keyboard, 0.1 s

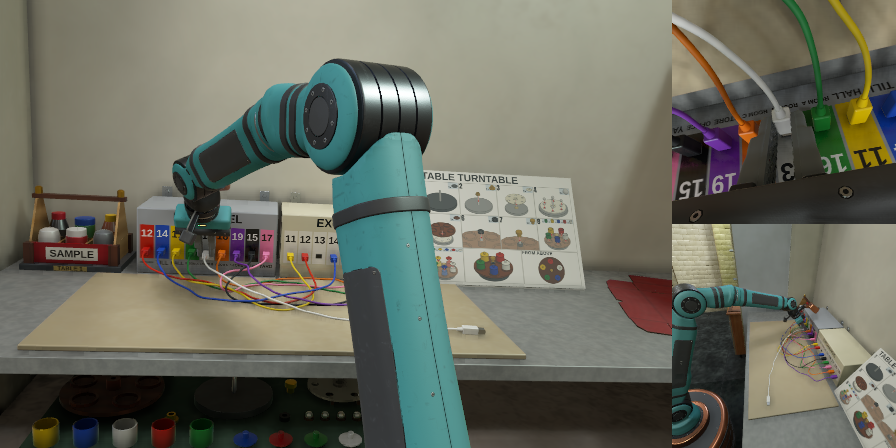R -266 314 1219, -6 81 58, -99 0 -10, 14. Camera 381, 1 19 98, 100 -6 0

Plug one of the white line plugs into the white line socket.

> r1 w2 x14
